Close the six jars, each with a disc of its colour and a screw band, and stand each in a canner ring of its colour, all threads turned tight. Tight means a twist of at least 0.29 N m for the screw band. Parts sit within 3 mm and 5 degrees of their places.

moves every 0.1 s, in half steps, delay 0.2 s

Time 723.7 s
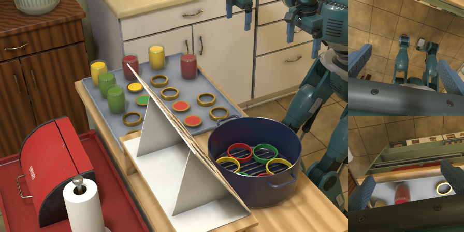C536 R545729706500600501549500413110e544687779 L589712623501600500452500588110e654669589

hold
R500494500 L500494500
R500480500e500482500 L500480500e500482500
R500464500e500464500 L500464500e500464500
R500452500e500454500 L500452500e500454500
R500450500e502454499 L500448500e501454502
R500454500e500458500 L500454500e500458500
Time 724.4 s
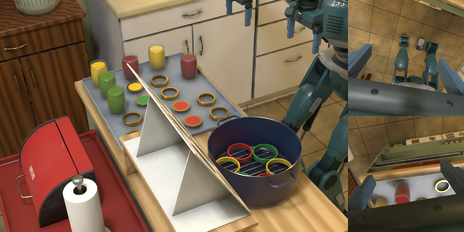C536 R545722706500600501549500413110e544680779 L589705623501600500452500588110e654663589

R500464500e500460500 L500464500e499460498
R500476500e498466501 L500476500e501466497
hold
hold
hold
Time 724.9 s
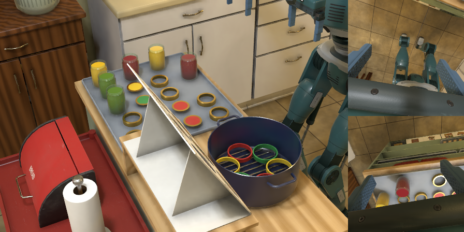C536 R545714706500600501549501413110e544671779 L589697624501600500452500588110e654654589

hold
hold
B503499497
B513496486
B525492474
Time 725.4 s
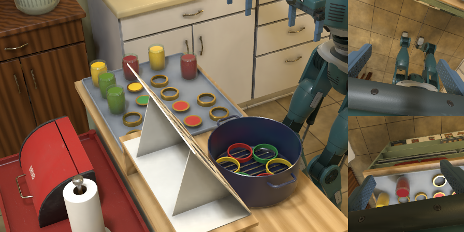C536 R545714706500600501548501413110e544672779 L589697624501600500452500588110e654655589

B531490469
B524493477
hold
hold
hold
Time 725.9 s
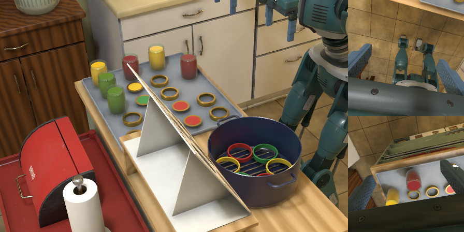C536 R532715712501600501541500409110e538672785 L569698626501600500459500591110e633654587

hold
hold
hold
hold
R509500484492498496470 L499504491500496500477
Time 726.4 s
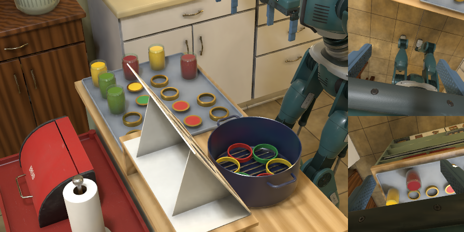C536 R534714712500600501542500409110e539672785 L571697626501600500459500591110e634654587

R517500464483496490500 L491512480500490500500
R534496429469494480500 L485524460500482500500
R551486397455492473500e485516481 L479534441500474500500
R565470375442492465500e483520478 L475542425500468500500
R570450365433494459500e480528475 L472546417500464500500
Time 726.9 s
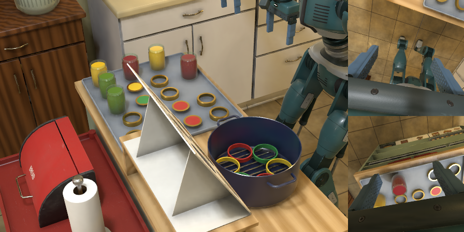C536 R541713698513597481544477413080e537674782 L569702619501600500448500585087e634657584

R565428368432500454500e479534473 L470548414498462501500
R555410375430504451500e479538473 L469550412498460501500
R540394388432510450500 L469548412499460503500
R523384399433516449500 L470548414498462501500
R502378411438520448500 L471548415498462501500
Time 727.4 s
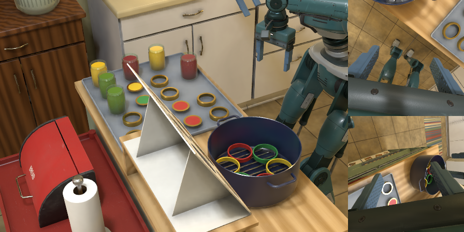C536 R555694665544558431522419446080e531682775 L560714597500600501422500563087e634664580

R481374426439526447500 L472546420498464501500
R457378440443530445500e490538478 L476536434498470501500
R437384454449534443500e491534477 L483528451498478501500
R414400467455538441500e494528480 L489514474498488501500
R395414477458542439500 L495506486500494500500e495498503
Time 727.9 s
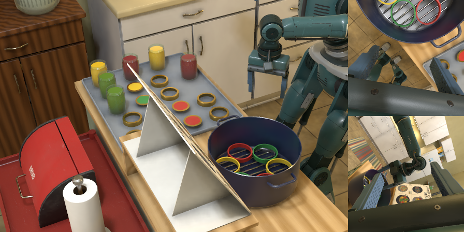C536 R549663647536495407471404494080e528692768 L554725578500600500407500538087e629670579

R377438490464546437500
R365460501470548438500
R357488511476550437500
R354516517485550435500
R356546526491550434500
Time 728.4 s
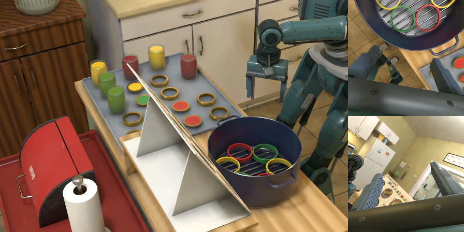C536 R517649645484460410433437540080e527692766 L553726576500600500406500535087e628669580

R360570533497550432500
R372600539503550430500
R390620544510546430500
R413642550516544428500
R434656552521542428500
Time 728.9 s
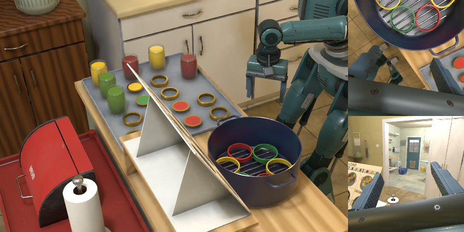C536 R484669653431485429432481571080e528687766 L553726576500600500406500535087e629669580

R462652550524534433500
R483634546524526443500 L500502500
R497594534518518459500
R502558521511510473500
R502528511507504485500
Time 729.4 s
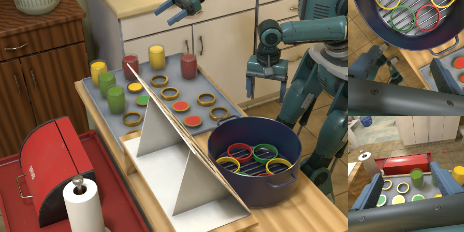C536 R475704665420538453449499586080e528687765 L553726576500600500406500535087e628670580

R501510504
hold
hold
R508514483500504500500
R520536462498508501500
R538570428501512502500
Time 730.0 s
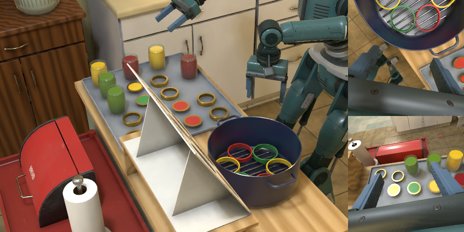C536 R475708666422544456451500587080e528687764 L553726576500600500406500535087e628670580

R549594406501516502500
R554610398500518500500
R548616411501516494500
R535622442506510481500
R520624472513506469500
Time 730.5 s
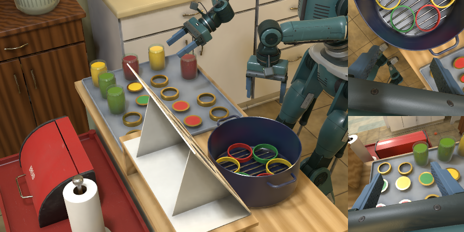C536 R486730645417545466462500593080e527699735 L553726576500600500406500535087e629669579

R509624492511502470500
R506618498507500478500
R503594501
R500566500
R498534501
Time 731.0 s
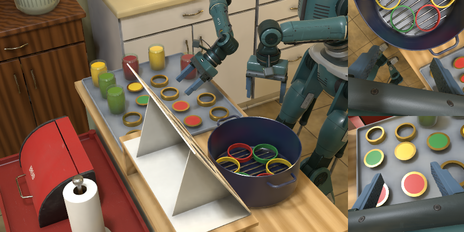C536 R490762639427564474466500594080e531712727 L553726576500600500406500535087e629670580

R500512500
R500502500
hold
R500500500502500499500
hold
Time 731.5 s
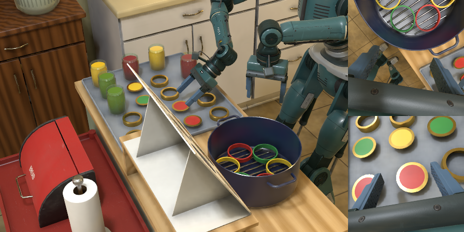C536 R490768640428564474466500594080e531715727 L553726576500600500406500535087e628670580

hold
R496508501
R490520500
R484538501e505512497
R481546501
